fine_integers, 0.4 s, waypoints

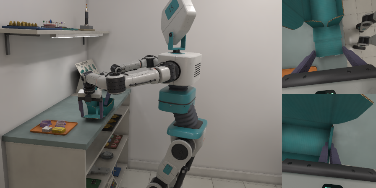R 572 -31 29, 25 8 -97, 29 -96 0, 9. L 482 284 40, 9 -28 -96, -95 -30 0, 106. Base. Camera -356 1538 547, 38 -90 -24, -92 -40 4
57163,-3112,2884,-30412,-4526,-4022,857,48219,28378,3968,23726,-17477,3548,10633,0,0,0

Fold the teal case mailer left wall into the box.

57209,-3089,2771,-30428,-4517,-4038,0,49345,24740,9891,25093,-18495,477,9883,-4,1,2
